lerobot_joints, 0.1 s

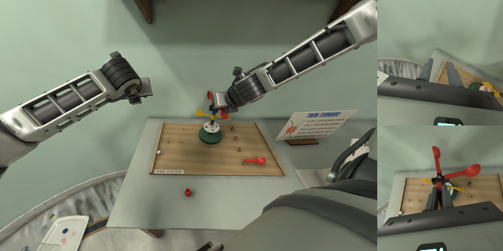R joints -25 134 1 131 39 -40 -66, 457 -345 248, 68 -18 -71, -26 -97 -1, 11. L joints 79 8 -74 86 -147 81 63, 590 -51 300, 75 -13 -65, -17 -98 0, 35. Torso joints 468. Base. Head -26 43. Camera 115 -36 547, 66 -32 -68, -43 -90 0
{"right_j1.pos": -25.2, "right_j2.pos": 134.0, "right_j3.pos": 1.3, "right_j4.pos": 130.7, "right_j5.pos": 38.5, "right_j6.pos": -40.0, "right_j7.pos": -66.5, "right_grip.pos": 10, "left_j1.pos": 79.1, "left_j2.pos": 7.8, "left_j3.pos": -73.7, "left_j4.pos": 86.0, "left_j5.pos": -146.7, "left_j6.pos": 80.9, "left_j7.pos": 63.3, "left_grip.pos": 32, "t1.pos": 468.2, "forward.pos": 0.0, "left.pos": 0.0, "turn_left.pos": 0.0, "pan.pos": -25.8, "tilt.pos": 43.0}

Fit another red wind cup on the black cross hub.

{"right_j1.pos": -25.3, "right_j2.pos": 134.1, "right_j3.pos": 1.3, "right_j4.pos": 130.5, "right_j5.pos": 38.5, "right_j6.pos": -39.8, "right_j7.pos": -66.5, "right_grip.pos": 0, "left_j1.pos": 79.1, "left_j2.pos": 7.8, "left_j3.pos": -73.7, "left_j4.pos": 86.0, "left_j5.pos": -146.7, "left_j6.pos": 80.9, "left_j7.pos": 63.3, "left_grip.pos": 32, "t1.pos": 468.2, "forward.pos": 0.0, "left.pos": 0.0, "turn_left.pos": 0.0, "pan.pos": -25.8, "tilt.pos": 43.0}
